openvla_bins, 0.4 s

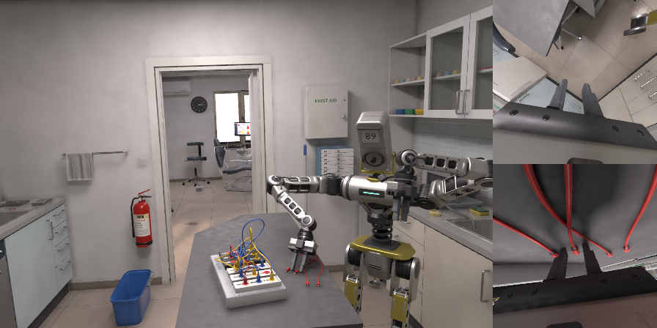R 213 440 1471, -31 85 -43, 85 5 -52, 29. L 537 187 1228, -12 99 -3, 90 13 42, 29. Base. Camera 679, -4 -99 -15

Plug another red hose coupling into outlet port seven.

128 128 128 127 128 129 1 128 128 128 128 128 128 67 128 128 128
